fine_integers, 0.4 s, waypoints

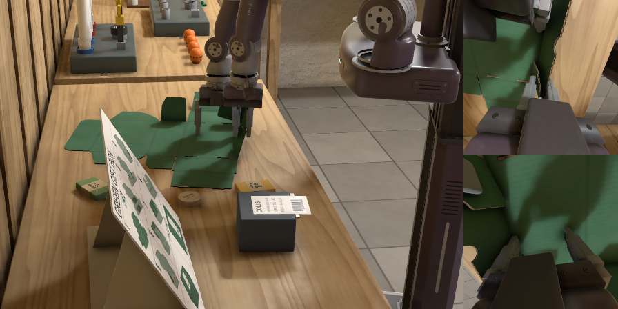R 460 -21 817, -2 16 -99, 99 10 0, 92. L 379 75 863, 0 1 -100, -100 -10 0, 22. Base. Camera 159 1744 1568, 13 -90 -42, -99 -15 2
46027,-2064,81665,-20236,-22426,-1612,9193,37892,7491,86319,-23248,21054,44,2224,0,0,0

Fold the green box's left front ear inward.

45933,-2022,80522,-20247,-22306,-1661,9203,37682,6265,86219,-23253,21140,76,957,0,-12,-1
